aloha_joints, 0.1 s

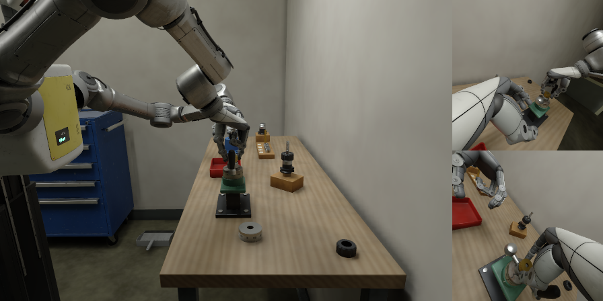R joints 116 52 -114 107 -103 40 -111, 603 -77 161, -1 -2 -100, 95 33 -2, 12, tips 15 31 134, 16 70 135, 7 48 68, -11 46 60. L joints 45 51 -34 87 -64 62 -172, 592 107 191, -46 -68 -57, -82 57 0, 45, tips 14 -20 134, 25 -81 135, 6 -81 135, -11 -43 71. Torso joints 711. Camera 523 -889 413, 7 96 -28, 100 -9 -3
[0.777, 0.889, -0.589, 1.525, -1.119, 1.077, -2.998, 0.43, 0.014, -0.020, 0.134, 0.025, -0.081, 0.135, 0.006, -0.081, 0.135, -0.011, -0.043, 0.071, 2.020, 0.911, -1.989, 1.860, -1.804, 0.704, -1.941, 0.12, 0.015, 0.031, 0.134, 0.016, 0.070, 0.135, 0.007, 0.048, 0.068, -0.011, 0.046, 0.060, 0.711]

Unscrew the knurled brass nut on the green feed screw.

[0.779, 0.890, -0.589, 1.526, -1.118, 1.079, -2.995, 0.43, 0.013, -0.020, 0.134, 0.026, -0.082, 0.136, 0.006, -0.081, 0.135, -0.011, -0.043, 0.072, 1.975, 0.978, -2.006, 1.819, -1.593, 0.518, -2.427, 0.00, 0.015, 0.030, 0.134, 0.016, 0.069, 0.135, 0.007, 0.048, 0.067, -0.011, 0.046, 0.060, 0.709]
